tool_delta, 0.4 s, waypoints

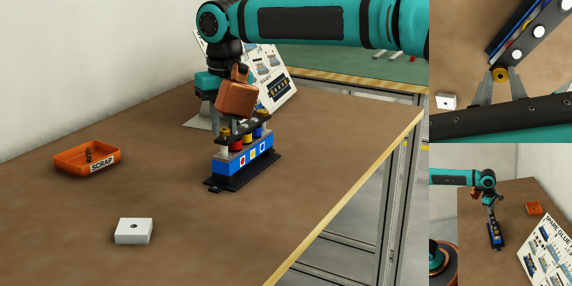R 15 442 1136, 0 100 0, 93 0 37, 27. Camera 573, 0 39 92, 100 1 0

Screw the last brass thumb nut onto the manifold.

R500500506500501499490
